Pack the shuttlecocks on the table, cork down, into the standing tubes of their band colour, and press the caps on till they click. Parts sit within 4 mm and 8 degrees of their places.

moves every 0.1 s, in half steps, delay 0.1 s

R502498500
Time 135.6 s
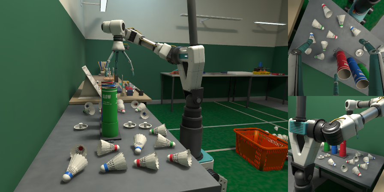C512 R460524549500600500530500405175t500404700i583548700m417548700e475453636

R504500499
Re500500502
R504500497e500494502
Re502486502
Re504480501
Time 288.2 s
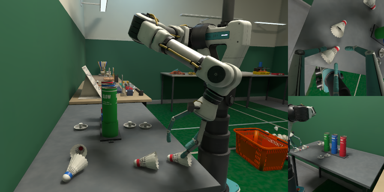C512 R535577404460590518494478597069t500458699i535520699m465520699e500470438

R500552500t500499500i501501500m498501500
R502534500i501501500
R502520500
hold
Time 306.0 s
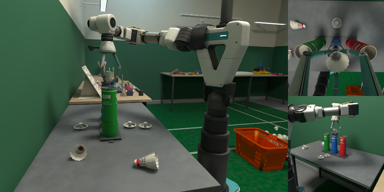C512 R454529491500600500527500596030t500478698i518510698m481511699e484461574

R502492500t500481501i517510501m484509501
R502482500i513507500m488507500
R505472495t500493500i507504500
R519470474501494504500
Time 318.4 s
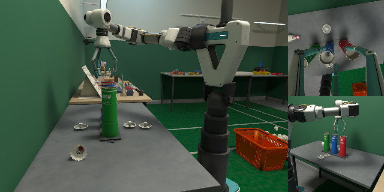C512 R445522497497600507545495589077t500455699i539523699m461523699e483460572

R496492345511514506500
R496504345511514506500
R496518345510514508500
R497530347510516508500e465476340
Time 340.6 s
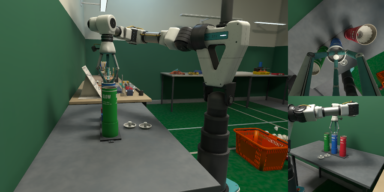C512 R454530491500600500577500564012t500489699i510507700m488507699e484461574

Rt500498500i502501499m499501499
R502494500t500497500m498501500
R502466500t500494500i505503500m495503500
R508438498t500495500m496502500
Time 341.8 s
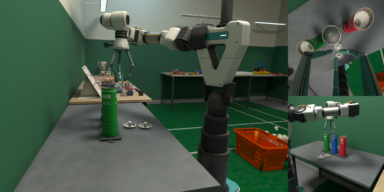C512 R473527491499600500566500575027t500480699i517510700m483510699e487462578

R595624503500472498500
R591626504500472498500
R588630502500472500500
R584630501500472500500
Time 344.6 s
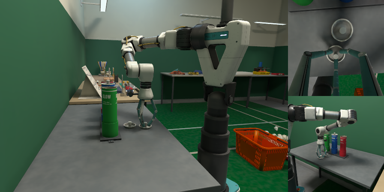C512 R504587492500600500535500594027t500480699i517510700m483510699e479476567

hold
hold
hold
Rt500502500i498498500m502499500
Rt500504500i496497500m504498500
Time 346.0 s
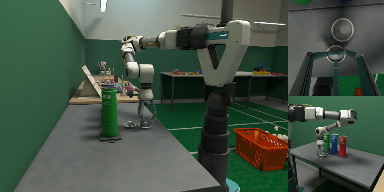C512 R504588492500600500535500594011t500488699i509505700m489506699e479476567

R502482500m517491493
R500460498
R497432495
R489406488
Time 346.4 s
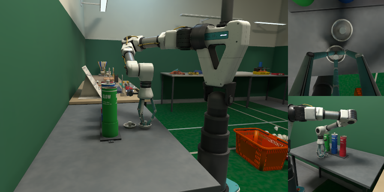C512 R504585492500600500535500594010t500489698i509505699m489506699e479475567

R479382480
R468366474e516464527
R459358468500500500500
R451356461
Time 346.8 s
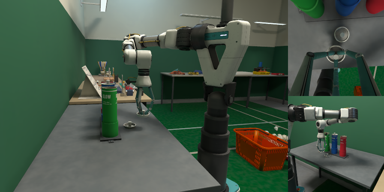C512 R500568489500600500535500594010t500489698i509505699m489506699e482472571

R446356456
R441358453
R438362450
R434366448
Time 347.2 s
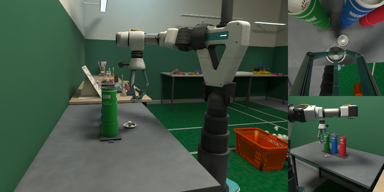C512 R491546482500600500535500594010t500489698i509505699m489506699e481466570

R429370443e480450461
R422378441
R414396432
R408422429
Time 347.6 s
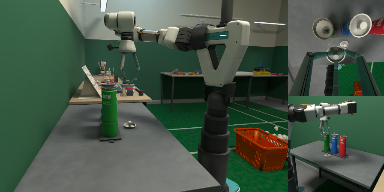C512 R479527474500600500535500594010t500489698i509505699m489506699e477458563

R410462431
R419498437
R442528455
R463540471
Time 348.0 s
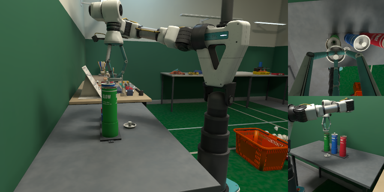C512 R465521464501600500535499594010t500489698i509505699m489506699e473453553

R483532485t500511496i483492493m518491492
hold
R500506498498500502500
hold
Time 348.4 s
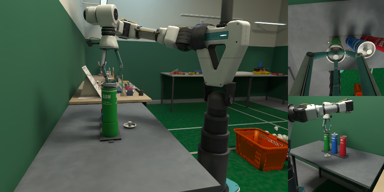C512 R461526461500600500535499594010t500489698i509505699m489506699e471455549

hold
hold
R502510500
R502522500e500506502
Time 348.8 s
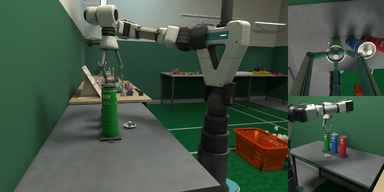C512 R461526461500600500535500594010t500489698i509505699m489506699e471455549

R502528502e500508502
R502528502e500508502
R504526499e501506504
R504524499e500508502
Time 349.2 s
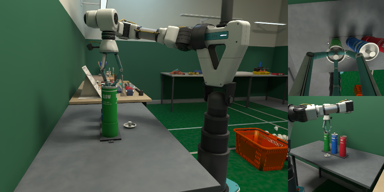C512 R461530461500600500535500594010t500489698i509505699m489506699e471455549

R504524499
R502530500
R502530502t500511496i483490493m516490494
R502526502
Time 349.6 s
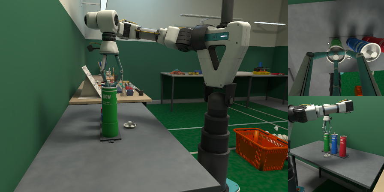C512 R461531461499600499535501594010t500489698i509506698m490507698e471456549

R502512502
R502498500
R502488500
R502484502
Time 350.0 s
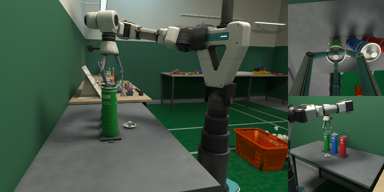C512 R461531461500600500535500594010t500489698i509505698m489506698e471456549

R504484501
hold
hold
hold
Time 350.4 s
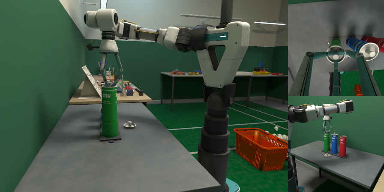C512 R461530461500600500535500594010t500488698i509505698m489506698e471456550

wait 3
R504496499
hold
hold
R504502499t500506498i491495497m509495497
R504506499t500499500i500500501m500500501
R504508499i501500500m499500500
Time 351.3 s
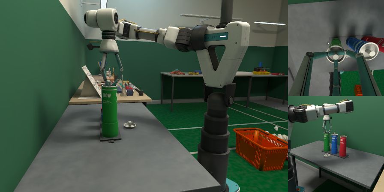C512 R461530461500600500535500594011t500488698i509505699m489506699e471455549

Rt500499500i501501500m499501500
Rt500498500i501501499m499501499
R502494500t500497500i502501500m498501500
R502466500t500497500i502501500m497501500
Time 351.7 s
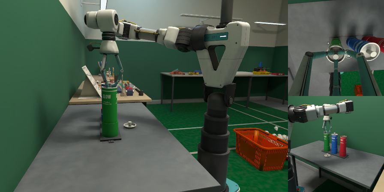C512 R461531461500600500535500594015t500485698i511506699m487507699e471456549

R505436503500498500500i502501500m498501500
R516418519500488500500i504502500m498502500
R531420541500474500500t500498501i504502500
R548432565500462500500i503502500m498501500
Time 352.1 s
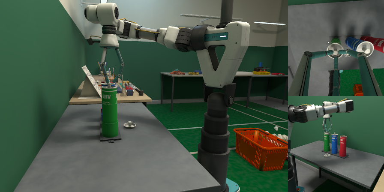C512 R462522462500600500532500595022t500483698i515508699m484509699e472454550

R561444585500454500500t500498501
R568454600500450500500
R573462605502448500500
R574468609502446500500t500499500
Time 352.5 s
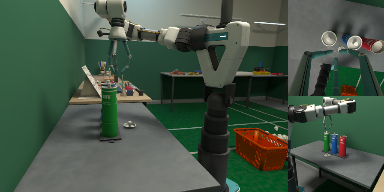C512 R471514475500600499509501600026t500481699i517509699m483509699e477455561

R576478609502446500500
R573496607502448500500
R572518601502448500500
R560554583502448500500
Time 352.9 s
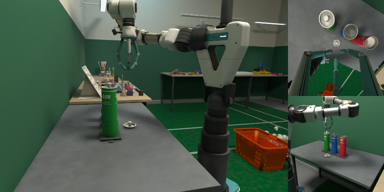C512 R482511492499600499481501598026t500480699i517509699m483509699e485462575

R546584562502448500500
R528608535502448500500
R511620512502448500500
R498626492500446500500
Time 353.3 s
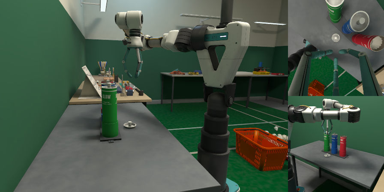C512 R488524501500600500454500589026t500480699i517509699m483509699e495470586

R492628481500446500500
R487628476500448500500
R486628474500448500500
R486628472500448500500
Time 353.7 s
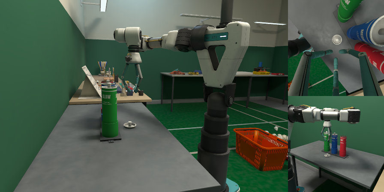C512 R487544499500600500431500573026t500480699i517509699m483509699e496472587

R486628474498448500500
R487626476498448502500e467502468
R487622478498450502500e464502465
R492610483498458502500e466496464
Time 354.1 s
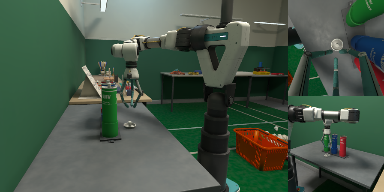C512 R484564495500600501414500551026t500480699i517509699m483509699e491473582

R496594489498468500500e473500467
R499562494e486504481
hold
hold
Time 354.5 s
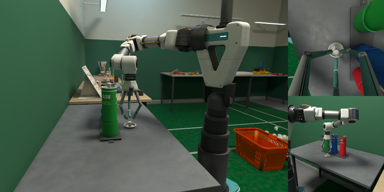C512 R483578493500600500407500536026t500480699i517509699m483509699e485472576

R502502500
hold
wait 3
R502516500
R502534500
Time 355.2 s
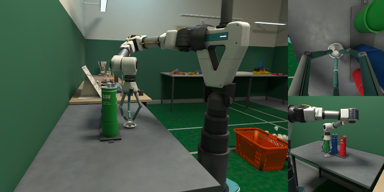C512 R483579493500600500406500535026t500480699i517509699m483509699e485473575

R502544500e494518489
R504544499e491514488
R504532499e496514493
R502520500
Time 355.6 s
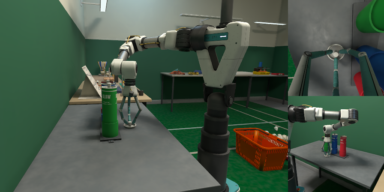C512 R483585493500600500406500535026t500480699i517509699m483509699e483474573

R502510500
hold
hold
hold
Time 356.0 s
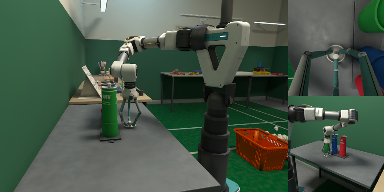C512 R483588493500600500406500535026t500480699i517509699m483509699e483475573

hold
Rt500502500i499499500m501500500
Rt500504500i497498500m503499500
Rt500504500
Rt500504500i497498500m503498500
Rt500504501i497498501m503498501
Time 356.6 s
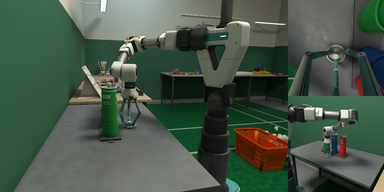C512 R483588493500600500406500535020t500484699i514508699m486508699e483475573

Rt500504501i497498501m503498501
Rt500505500i496498500m503498500
Rt500507500i495497500m505497500
Rt500504498i496498498m504498498
Rt500508497i489494496m511494496
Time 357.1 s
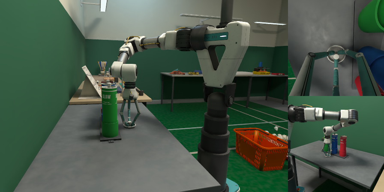C512 R483588493500600500406500535012t500489701i511506700m488507700e483475573

Rt500513494i483490492m517490492
Rt500514494i482489492m518489492
R504494499
R504480499500502502500t500513495
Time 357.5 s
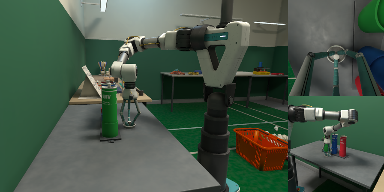C512 R483588493500600500406500535010t500490699i510506699m489507699e483475573

R504460499500506502500
R504430499500514500500i482490492m518489492
R502404500500520500500
R502376500500526500500
